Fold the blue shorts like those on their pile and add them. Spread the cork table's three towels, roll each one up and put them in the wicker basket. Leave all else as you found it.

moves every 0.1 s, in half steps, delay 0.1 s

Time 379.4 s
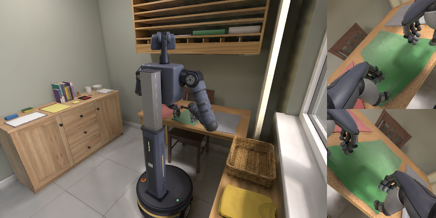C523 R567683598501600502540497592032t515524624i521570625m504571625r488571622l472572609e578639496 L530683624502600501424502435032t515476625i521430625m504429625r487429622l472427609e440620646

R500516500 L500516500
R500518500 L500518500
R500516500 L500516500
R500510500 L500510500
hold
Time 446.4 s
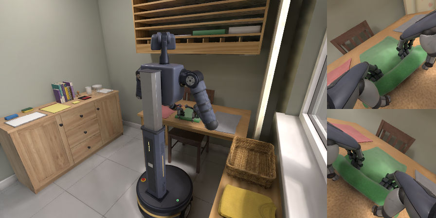C523 R570686613484598515534491594058t515511624i521583625m504583625r487584622l472586609e581640503 L542686627521598494436509424053t515487625i521419626m504420625r487419622l473416610e442627640

R504498506496500502500i500488500m500488500l500488500 L502498506496500502500t500488500i500512500m500512500r500512500
R504496504490500504500t500507500i500493500l500494500 L502498504490500506500t500496500i500502500m500501500r500506499
R504496504484500509500t500503500m500499500r500494499l500496500 L502496506484500509500t500492498i500504499m500501499r500505500l500507500
R504494506481500511500t500508498i500497499m500499499r500494499l500496500e526494535 L502496508481500511500t501488497i500506498m500503499r500505500l500506500
R506494510477500513500t501511498i500494499m500498499l500495500 L503496512477500513500
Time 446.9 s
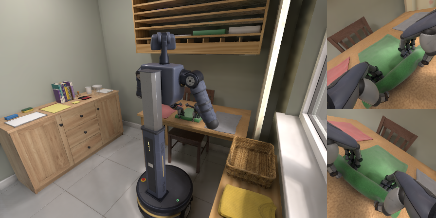C523 R571686613481598508534499594034t515522624i521571625m504571625r487572622l472573609e583640506 L543686628517598488436501423033t515476624i521429625m504428625r487431622l472429610e443625642

R509496512473500515500m500497499r500497500 L505496512473500515500
R509494512471500517500t500506499i500496500m500497500r500498500l500497500 L506494510471500517500t500497500i500502500m500502500r500502500l500502500
R511494513469500518500t500504499i500497500m500497500r500497500l500497500 L506492510469500518500
R511494515467500518500t500503499m500497500r500497500 L507492512467500520500m500502500r500502500l500502500e529474529
R509492516467500520500t500501500i500498500r500497500l500497500 L507492516467500520500t499502501r500502500l500503500
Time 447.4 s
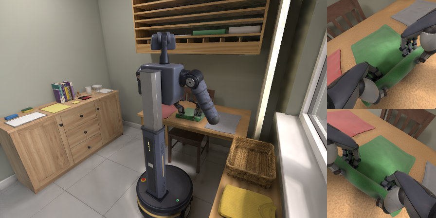C523 R572685615467593484532528591017t516534622i521564624m504568624r488565621l472567609e589639521 L543684630503593463438473426015t516465622i521436624m504434624r487436622l472434610e448620648

R511492517467500520500t500498501i500499500 L511492517467500520500t499503501i500500501r500502500
R513492521467500520500t499497501i500500501r500498500l500498500 L513494519465500520500t499504501m500500501r500502500
R513494523467500518500t499496502m500500501 L513494523465500520500r500502500l500501500
R513496523467500518500i500501500r500498500l500499500 L513494523467500518500m500501500l500502500
R513498523467500518500m500499501l500498500 L513496523469500518500t500501501
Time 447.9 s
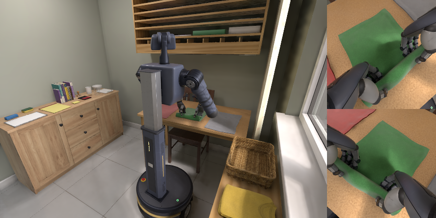C523 R575682619451576457524560577018t515532623i521564625m504566624r488562621l472564609e592634541 L546682634487576436446440441018t515468623i521436625m504435625r487439622l472437610e459615653

R513498521471500515500i500499500m500498500r500498500e504462574 L513500521471500517500t500501501m500501500r500501500
R509498514482500509500l501498500e506472544 L509500512483500511500t500505501i500496501m500497501r500493500l501493500
Ri500499500 Li500496500l500491500
Rt500496500i500504500m500503500r500508500l501508500 L498498498500500500500r500493500l501493500
Rt500495500i500505500r500508500l500507500 Lm500499500l500497500
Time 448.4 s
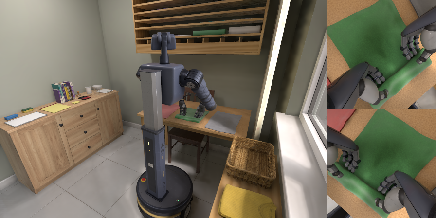C523 R577681623443559443516577562018t515530624i521563625m504564625r488560621l473561609e592627556 L548681638479559422454424455024t515472625i521434626m504433626r487435622l473433610e468615653

Rt500496500m500503500r500507500l500507500
hold
Rl500502500
hold
Rt500497500i500503500m500503500r500503500l500503500 Lt500502500i500498501m500498500r500498500l500498500
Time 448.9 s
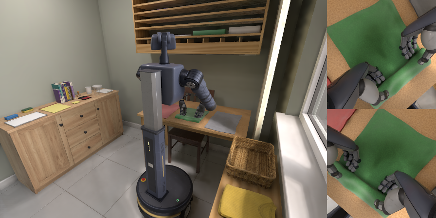C523 R577681623443559443516576563027t515526624i521568625m504568625r488568621l473570609e592627556 L548681638479559422454424454026t515474625i521433625m504433626r487432622l473430610e468615653

R498496496508500496500t500489500i500511500m500511500r500511500l500511500 L496496498508500496500t500510500i500490501m500490500r500490500l500490500
R496492490518500491500t500481500i500519500m500518500r500516501l500519500 L494492492516500491500t500518500i500482500m500482500r500486500l500482500
R495490486521500489500t500480500i500520500m500517501r500515501l500517499 L491490488521500489500t500519500i500482500r500482500l500483499
R493490486521500489500t500486500m500517500r500517500 L493490486523500487500m500487499
R493494488521500487500m500513499r500515499l500505498 L495492488521500487500m500492500r500492499l500496499
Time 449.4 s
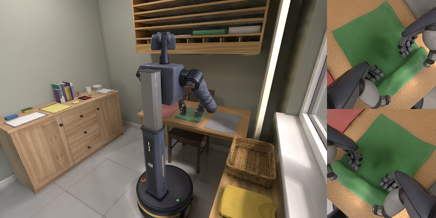C523 R576680622447568449520568570061t515509624i521586625m504584625r488583622l472589609e593630549 L547680637483568429450432447058t515490625i521416626m504417626r487418622l472412610e463614654

R494496490521500487500m500505499r500512498 L495496488521500487500m500496500r500496499
R492498490521500489500 L493498488521500487500m500499500r500499500
R491498488521500489500m500497500 L493498486521502487500m500501500e476498501
R491500486521500487500r500501500 L493500486521500489500
R491502486521500487500r500496501 L495500486521500487500
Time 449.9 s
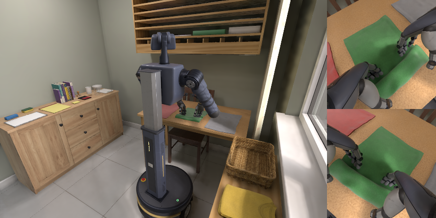C523 R575679619456583465528549582076t515502624i521592625m504593625r487598621l473591609e594634536 L546679634492583445442451435070t515496625i521411626m504410625r487410622l472409608e455614654

R491504488521500489500r500494501 L493504486521500487500
R491504488521500489500 L493506488521500487500
R491506488521500487500r500497500 L493506488521500487500
R491508488521500487500 L493508486521500487500
R491510488521500489500 L495510488521500489500
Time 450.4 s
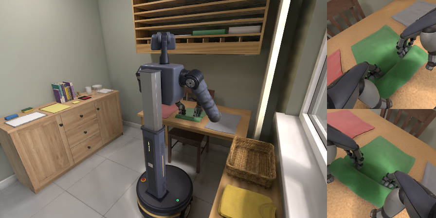C523 R573681617467593483533528590075t515502624i521592625m504592625r488593621l473591609e592637523 L544681631503593463438473427070t515496625i521411626m504411625r487410622l472408608e449617651

R493512488523500489500 L496514490521500489500
R494514490523500487500 L496514492521500487500
R494516492521500487500 L498514494521500487500
R496516492521500487500 L498516494523500487500
R498516492521500489500 L498516494521500487500e489516479
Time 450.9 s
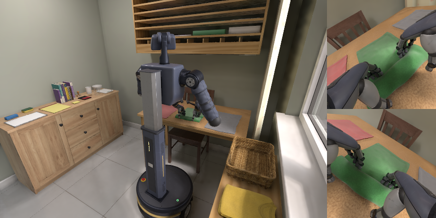C523 R571684615478598503534504594075t515502624i521592625m504592625r488592621l473591609e588639511 L544684630514597482436495423070t515496625i521411626m504411625r487410622l472408608e445622645

R498512496514500493500 L498512496514500491500
hold
L500502500502500500500
R500500500500500500500
hold
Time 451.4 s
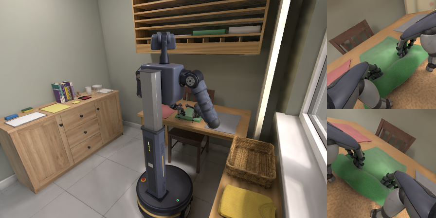C523 R571686615484598513534493594075t515502624i521592625m504592625r488592621l473591609e585639506 L544686629520598493436508424070t515496625i521411626m504411625r487410622l472408608e443625642

hold
hold
R500500496502500500500t500507500i500493500m500493500r500493500l500493501 L498498498t500495500i500504500m500507500r500506500l500508501
R498500492502500498500t500512500i500488500m500488500r500487500l500488501 L494498494502500498500t500489500i500510500m500512500r500512500l500513501
R498498492t500512500i500488500m500488500r500487500 L494500494m500512500r500512500l500512500
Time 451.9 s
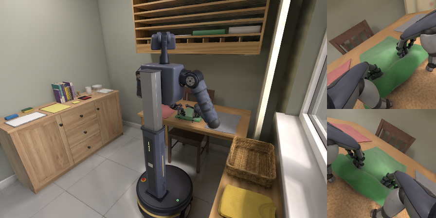C523 R571686614484598514534492594072t515503624i521590625m504590625r488591621l473589609e585639505 L544686629520598493436508424068t515495625i521412626m504412626r487412622l472411609e443625642

R498498494t500511500i500488500m500488500r500488500l499495498 L496500494t500490500i500510500r500510500l500504500
R498500496t500509500i500495500m500496500r500495500l499501499 L496500496t500492500m500506500l500504500
R498500496502500500500t500502500i500495500m500496500r500496500l500497500 L496500496t500498500i500505500
R498500494t500503500m500497500 L498500496502500500500m500501500r500502500
Rm500499500r500495500l500493500 L498500496t500496499i500505499m500502499r500507500l500507500
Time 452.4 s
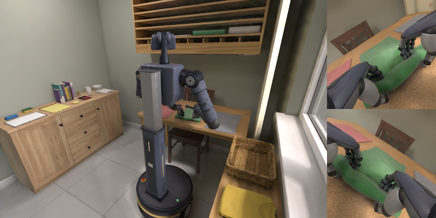C523 R570686613485598515534491594042t515519624i521575625m504576625r488575621l472579609e584639503 L542686628521598494436509424040t515481625i521425626m504426626r487426622l472424609e442625641

R500500496t501507499i500496499m500498500r500495500 L496500496t501490498i500507498m500503499r500507500
R500500494t501512498i500493499m500497500r500495500l500495500 L496500496t501490498
R500500494t501510498r500496500 Lt500495499i500504500m500502500r500503500l501503500
R498500496502500498500t500505499m500497500r500497500l500497500 Lt499500500i500501500r500502500
Rt499500500m500497500r500496500l500496500 Lt499502501i500500501m500501500r500502500l500502500
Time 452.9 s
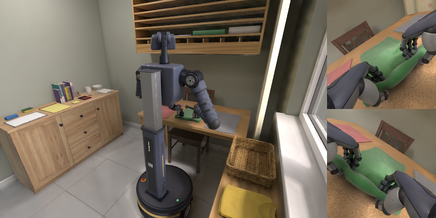C523 R570686611485598515534491594026t516529623i521568624m504572625r488568621l472570609e584639502 L541686627521598495436510424027t516473623i521433624m504429625r487433622l472431610e441625641

R500500498t499497501 Lt500502501m500501500r500502500l500502500
Ri500500501r500497500 Lr500502500
Rt500497501l500498500 Lt500501500i500501500m500501500r500502500l500502500
Rr500498500 Lm500501500r500502500
Ri500499500m500499500l500498500
Rr500498500 Ll500501500
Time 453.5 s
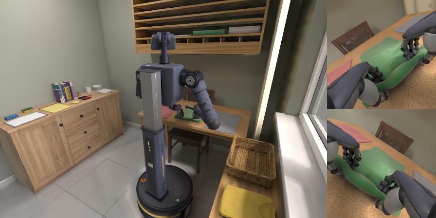C523 R570686611486598516534490593026t515526624i521567625m504569625r488563622l472565609e584639501 L541686627521598495436510424028t515475624i521433625m504431625r487437622l472435610e441625641

hold
hold
R502500504494500504500t500502500i500499500m500499500 L500498506494500502500t500499500i500501500m500501500
R506498508486500509500t500506499i500497499m500498500 L503498510488500507500t500495499i500503499m500502500
R508496510481500511500t501510498i500494499m500497500l500499500 L505498512483500511500t501490499i500505499m500503500
R508498510477500513500t500510498m500497500r500499500 L504496510477500513500i500505499
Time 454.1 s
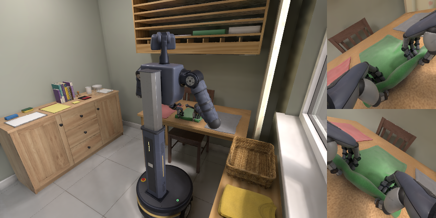C523 R571686612481598510534497594021t516529624i521564625m504567625r488562622l472564609e585638504 L542686628518598489436503424024t515473623i521435625m504433625r487438622l472436610e442624642

R506498510475500515500i500496499m500497499r500498500l500498500 L505496512475500515500t500493498i500505499m500503499r500501500l500501500
R506498508473500515500t500505499i500496499m500497499r500497500l500498500 L503498510473500515500t500495499i500504500m500504500r500503500l500503500e521476529
R506500508473500515500t500504499l500498500 L503498510473500515500t500496499i500503500
R506500508473500515500m500498500l500498500 L503500510473500517500i500503500
R504498506473500515500i500497499m500498500r500499500 L504500506473500515500t500496499i499504499m500503499r500503500l500503500
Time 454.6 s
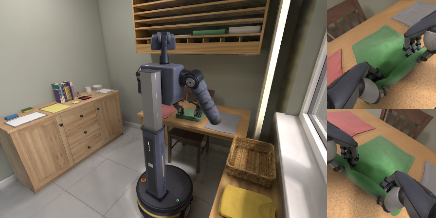C523 R572685613468594486533525591009t516537622i521560624m504563624r488559621l472561609e591638516 L542685630504594466437476426010t516464622i521441625m504438625r487441622l472438610e447619649

R504500504475500513500t500504499i500496499r500499500 L502500504475500515500
R502500502477500513500m500498500l500499500 L500500502477500513500
R502500502479500513500r500499500 L500500504479500513500i500503499r500501500
R504498504477500513500m500498500r500499500l500499500 L502498506477500513500t500496499l501501500
R506498508475500513500t500505499r500499500 L504496510475500515500m500501500
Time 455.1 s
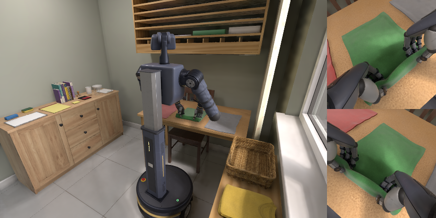C523 R572685614456583466528548583008t516537622i521559624m505561624r488558621l472560609e593636528 L542685630492583445442452434007t516463622i521442624m504440624r488444622l472441610e452616652

R509500514473500515500i500496500r500499500l500499500 L507498514473500515500i500504499
R511500517473500515500 L509500518473500515500t500496499m500501500r500501500
R513500519473500515500t500506498i500495499m500499500r500499500l501498500 L511502521475500515500m500501500l500501500
R513504521475500513500t500507498i500494498m500499500r500498500 L513502521477500515500t500495499r500501500
R513506519481500511500l500498500 L511504519481500511500i500504499
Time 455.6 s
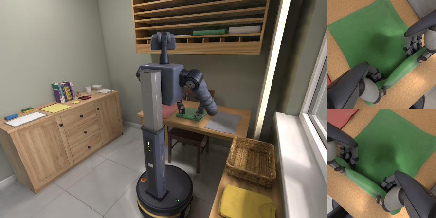C523 R574684617445565447519571568006t516537623i521558625m505558624r488556621l472558609e593632544 L544684633482565427451429449006t516463623i521443624m505443623r488445622l473442610e461615653

R511506515488500507500 L509506516486500507500m500500501l500501500
R506504510494500502500i499495499m499501501 L504504510494500504500t500494498i500505499r500501500
Rl500499500 Lt500493498l500501500
Rt500509498r500500501 Lm499499501l500501500
Ri500495498m500501500 L500504504t500492498i499505499l500502500
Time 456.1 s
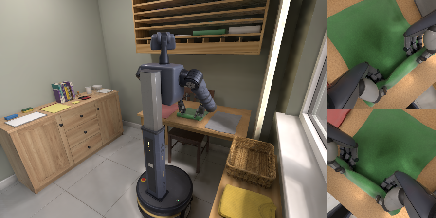C523 R575684619442558442515577561005t516536623i521557625m504555624r488553621l472556609e592629553 L546684635479558421454423456005t516464623i521444625m505445624r488447621l473444610e467615653

R504504502502500498500 L500502504502500500500l500501500
R504500504514500491500t499500499i500502500m500508501r499507501l499506501 L502498506514500493500t500500499i500497500m500492501r499493501l499494501e486490509
R504494506525500485500t499485501i500516501m500517502r499518501l499518502 L504494508527500485500t500514501i500483501m500483502r499481502l498484502
R504494508531500482500t499475501i500524501m500521502r500527500l500523501 L504494508533500482500t499524501i500476501m500479502r500477501l500478501
R502496508533500482500t499476501i500521500m500525501l500518500 L504496506533500482500t499523501i500481500m500476501r501475499l499479499
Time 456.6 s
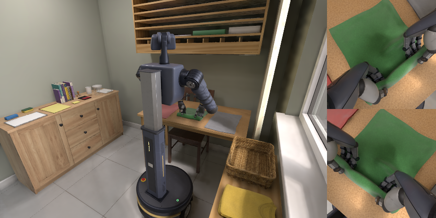C523 R576683620447568449521568570021t516529624i521567626m504563624r487563622l471568611e593631549 L547683637483569430449433446021t516471624i521434626m504436625r487437622l471434611e464614654

R504500510535502482500m499522500r501518499l501515497 L504500510531500480500i500488499m500479500r501479498l501485498
R507504514533500482500i500505499m499518499r500519499l502512497e508510452 L509502512531500480500m500482499r501482498l502488498
R507506516533500482500m499515500r500517499l502510497 L509506514531500480500i500497500m500486500r500485499l502492498
R507506516533500482500r499515499l501502500 L511506513531500480500m500489500r499488500l501498499
R505506514527500485500m500509501l499498501 L509506512527500485500l500501500
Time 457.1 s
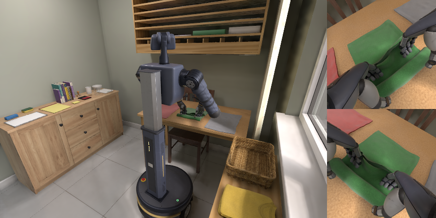C523 R578683624461588474531539587060t515510625i521584625m504586624r489584620l473589608e595634536 L549683640497588453440461430059t515490624i521417625m505414624r489415620l473412609e457613654

R505506514521500487500m500506501r499508500 L509504512521500487500m499495501r499493501l499502500
R507504514520500491500m500503501r499504501 L509504514517500489500m499498501r499497501
R505502514518500491500m500501501r499501501l500499500 L509502514515500489500m499501501r499499501l500501500
R503490510514500493500t500501500m500499501r499499501 L506490508512500491500m500502501r499501501
R498476502510498496500m500497501r500497501 L502476500510500494500m500504501r500503501e494492504
